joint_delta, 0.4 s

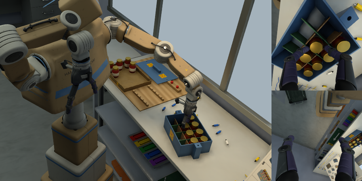R joints 153 31 -104 118 -84 56 84, 266 -223 510, 0 0 -100, 0 100 0, 126, tips 0 -74 146, 0 74 147. L joints 79 18 -119 33 -61 20 26, 493 356 90, 0 0 -100, -5 100 0, 42, tips 0 30 146, 0 -29 146. Torso joints 651. Base. Camera 868 -888 1222, -40 70 -59, 84 54 7

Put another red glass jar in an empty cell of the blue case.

R500500500501500500501500 L550741621876432328566506t500503500i500497500 B500500500
